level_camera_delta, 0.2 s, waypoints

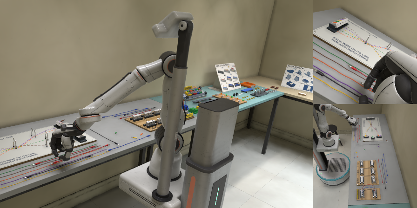R -371 727 1270, -10 99 -10, -76 -1 65, 6, tips 24 46 155, 25 86 156, 9 62 106, -14 57 94, -31 55 85. Base. Camera 785, 4 31 95, 99 -12 0

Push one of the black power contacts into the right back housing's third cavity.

R474511472498500500501t500500500i500501500m500500500r500500500l500500500 B500500500
